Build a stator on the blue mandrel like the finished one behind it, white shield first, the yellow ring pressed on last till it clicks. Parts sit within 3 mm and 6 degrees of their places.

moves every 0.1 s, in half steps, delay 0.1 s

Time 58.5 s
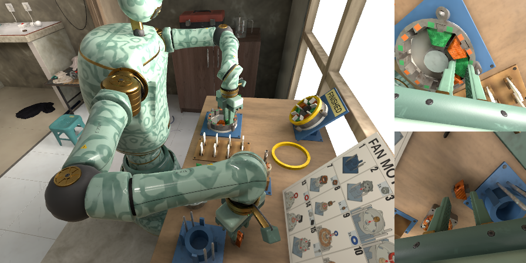C540 R518631311501600500425500434034e446572302 L524636428499600500555500416018e525570500

hold
L498502500500500500510
L498502500500500500506
hold
L500502500
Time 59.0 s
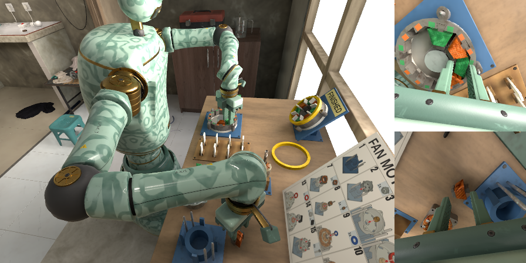C540 R518631311501600500425500434034e446572302 L524636428499600499555500416024e525570500

R498506500500500500492 L500494502
R498522500 L500478502
R498532500 L505462510
R498530500 L514454531500498500500
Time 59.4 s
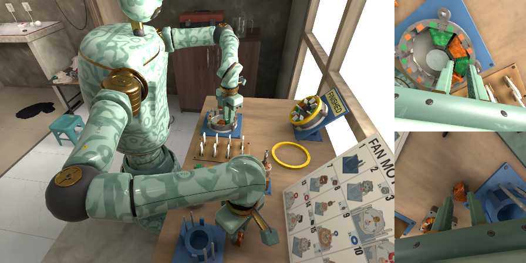C540 R518635311501600500425500434026e446572302 L524633428499600499555500416024e525569500

R498522502 L524460560500496500500
R500510502 L538476590500492500500
R500500500500500500474 L546490609500490500500
R500500500 L550494615500490500500
